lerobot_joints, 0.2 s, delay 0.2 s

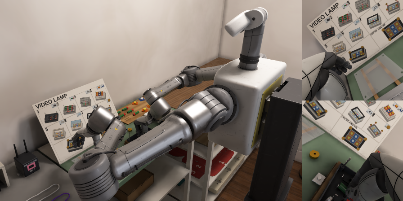R joints 65 24 -75 107 -150 93 -86, 510 50 38, 0 0 -100, 100 -2 0, 0, tips 18 45 134, 18 55 135, 7 48 72, -11 45 64. L joints 24 79 -44 134 34 -64 69, 536 351 124, 0 0 -100, -100 0 0, 104, tips 8 17 129, 25 -119 131, 6 -119 132, -11 -120 128. Torso joints 795. Base. Camera -246 914 830, 56 -70 -45, -78 -63 1
{"right_j1.pos": 64.9, "right_j2.pos": 23.8, "right_j3.pos": -74.8, "right_j4.pos": 106.9, "right_j5.pos": -149.8, "right_j6.pos": 93.0, "right_j7.pos": -86.4, "right_grip.pos": 0, "right_thumb_x.pos": 17.7, "right_thumb_y.pos": 45.1, "right_thumb_z.pos": 133.6, "right_index_x.pos": 18.0, "right_index_y.pos": 55.0, "right_index_z.pos": 135.4, "right_middle_x.pos": 7.2, "right_middle_y.pos": 47.6, "right_middle_z.pos": 72.2, "right_ring_x.pos": -10.6, "right_ring_y.pos": 45.1, "right_ring_z.pos": 64.2, "left_j1.pos": 23.8, "left_j2.pos": 78.7, "left_j3.pos": -44.1, "left_j4.pos": 133.6, "left_j5.pos": 34.1, "left_j6.pos": -64.4, "left_j7.pos": 68.8, "left_grip.pos": 100, "left_thumb_x.pos": 8.0, "left_thumb_y.pos": 16.7, "left_thumb_z.pos": 129.4, "left_index_x.pos": 24.7, "left_index_y.pos": -118.6, "left_index_z.pos": 131.4, "left_middle_x.pos": 6.4, "left_middle_y.pos": -119.5, "left_middle_z.pos": 131.7, "left_ring_x.pos": -11.1, "left_ring_y.pos": -119.7, "left_ring_z.pos": 127.5, "t1.pos": 795.3, "forward.pos": 0.0, "left.pos": 0.0, "turn_left.pos": 0.0}

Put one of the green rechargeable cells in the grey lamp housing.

{"right_j1.pos": 65.5, "right_j2.pos": 24.1, "right_j3.pos": -74.5, "right_j4.pos": 107.5, "right_j5.pos": -148.8, "right_j6.pos": 93.6, "right_j7.pos": -86.5, "right_grip.pos": 0, "right_thumb_x.pos": 19.7, "right_thumb_y.pos": 62.3, "right_thumb_z.pos": 127.7, "right_index_x.pos": 21.1, "right_index_y.pos": 37.4, "right_index_z.pos": 128.6, "right_middle_x.pos": 7.2, "right_middle_y.pos": 47.2, "right_middle_z.pos": 71.4, "right_ring_x.pos": -10.6, "right_ring_y.pos": 45.5, "right_ring_z.pos": 64.1, "left_j1.pos": 23.9, "left_j2.pos": 78.8, "left_j3.pos": -44.1, "left_j4.pos": 133.8, "left_j5.pos": 34.3, "left_j6.pos": -64.5, "left_j7.pos": 68.8, "left_grip.pos": 100, "left_thumb_x.pos": 7.8, "left_thumb_y.pos": 16.4, "left_thumb_z.pos": 129.4, "left_index_x.pos": 24.6, "left_index_y.pos": -118.4, "left_index_z.pos": 130.8, "left_middle_x.pos": 6.4, "left_middle_y.pos": -120.0, "left_middle_z.pos": 131.4, "left_ring_x.pos": -11.1, "left_ring_y.pos": -119.5, "left_ring_z.pos": 127.6, "t1.pos": 794.5, "forward.pos": -0.1, "left.pos": 0.1, "turn_left.pos": 0.0}
